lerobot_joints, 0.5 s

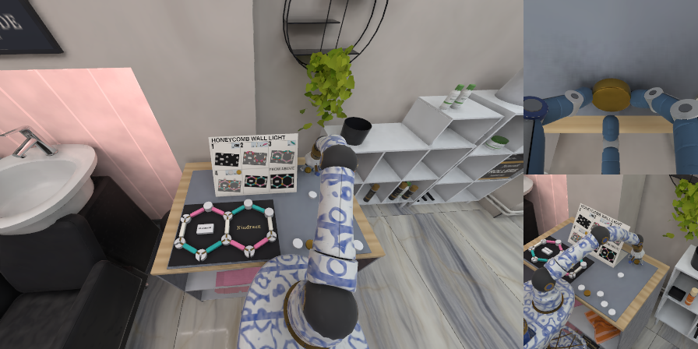R joints 17 61 -1 64 11 37 -85, 720 -175 29, 35 0 -94, 46 87 17, 34, tips 0 -29 146, 23 17 146, -14 8 142. Torso joints 504. Base. Head -4 47. Camera 20 145 748, 68 -5 -73, -7 -100 0
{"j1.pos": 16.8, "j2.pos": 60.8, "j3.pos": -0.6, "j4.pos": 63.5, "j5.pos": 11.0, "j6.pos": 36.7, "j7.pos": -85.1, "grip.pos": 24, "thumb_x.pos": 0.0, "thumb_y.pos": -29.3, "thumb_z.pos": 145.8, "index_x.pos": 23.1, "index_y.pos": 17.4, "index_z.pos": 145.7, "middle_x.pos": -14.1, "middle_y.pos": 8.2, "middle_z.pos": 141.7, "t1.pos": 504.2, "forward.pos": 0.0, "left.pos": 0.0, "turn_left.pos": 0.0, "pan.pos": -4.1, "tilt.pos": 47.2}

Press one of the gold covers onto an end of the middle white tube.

{"j1.pos": 17.5, "j2.pos": 55.4, "j3.pos": 0.5, "j4.pos": 74.6, "j5.pos": 11.2, "j6.pos": 31.1, "j7.pos": -86.4, "grip.pos": 14, "thumb_x.pos": 0.0, "thumb_y.pos": -20.6, "thumb_z.pos": 143.2, "index_x.pos": 16.6, "index_y.pos": 4.0, "index_z.pos": 142.0, "middle_x.pos": -14.1, "middle_y.pos": 8.3, "middle_z.pos": 141.6, "t1.pos": 504.1, "forward.pos": 0.0, "left.pos": 0.1, "turn_left.pos": 0.0, "pan.pos": -4.2, "tilt.pos": 47.1}
